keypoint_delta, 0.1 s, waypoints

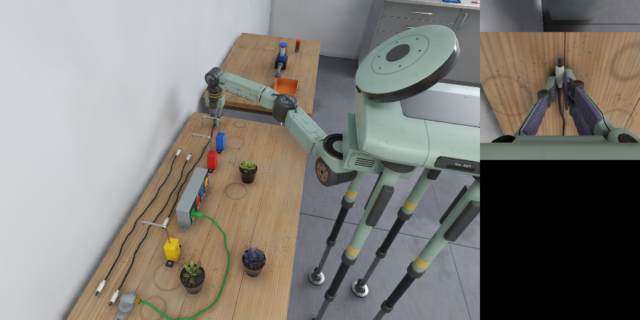R -98 954 1322, 0 100 0, 97 0 -24, 12. Base. Camera 975, 2 68 73, 100 -2 0

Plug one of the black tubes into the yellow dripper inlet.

R516422470506500500484501508 B501500500
